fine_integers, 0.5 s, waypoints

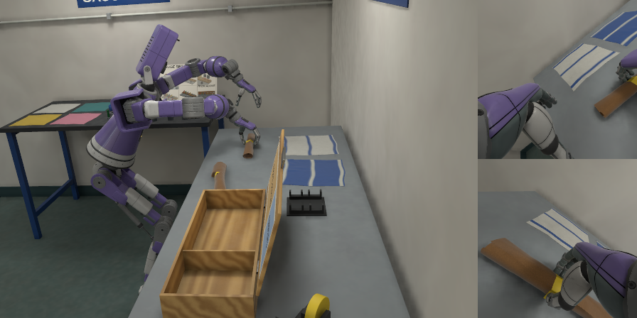R 597 -65 890, 2 -1 -100, 99 -10 2, 36, tips 15 21 124, 21 72 125, 4 72 125, -12 74 122. L 598 168 1023, -9 1 -100, -98 19 9, 96, tips 15 12 123, 21 -106 124, 4 -107 125, -13 -107 122. Base. Camera 600 -2163 1628, -3 93 -37, 100 1 -6
59702,-6476,89004,23117,20971,228,3618,1521,2119,12397,2108,7226,12492,405,7249,12505,-1219,7410,12203,59821,16799,102285,19635,-23775,-1008,9600,1532,1206,12283,2115,-10576,12420,425,-10652,12544,-1272,-10676,12161,0,0,0

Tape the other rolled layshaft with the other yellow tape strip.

59529,-6483,88681,21746,19732,2545,4895,1473,1491,12387,2108,7903,12511,426,7916,12510,-1221,7871,12205,59804,16784,102342,19499,-23907,-1028,9600,1510,1214,12264,2108,-10565,12427,433,-10688,12557,-1274,-10656,12167,15,-10,0
